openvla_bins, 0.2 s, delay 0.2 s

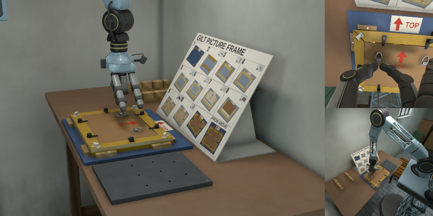R -149 -29 1534, -1 95 31, 39 29 -87, 3, tips 0 -15 175, 30 126 155, 0 12 176, -30 126 156. Base. Camera 538, 0 -95 -31

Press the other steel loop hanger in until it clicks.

120 103 117 128 128 128 117 128 123 128 128 128 128 128 128 128 128 128 128 128 128 128
